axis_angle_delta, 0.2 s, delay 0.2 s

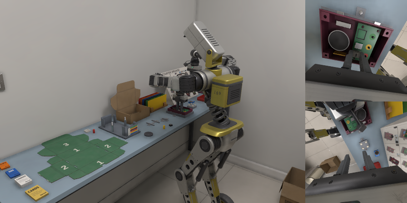R 380 -219 252, 0 0 -100, 100 1 0, 39. L 381 -71 42, 0 1 -100, -98 -20 0, 21. Base. Camera -900 1265 727, 73 -61 -32, -64 -77 0

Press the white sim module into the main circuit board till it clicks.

right position: 0.0 0.0 0.0
left position: 0.0 0.0 0.1; gripper: 3.6
base: 0.0 0.0 0.0
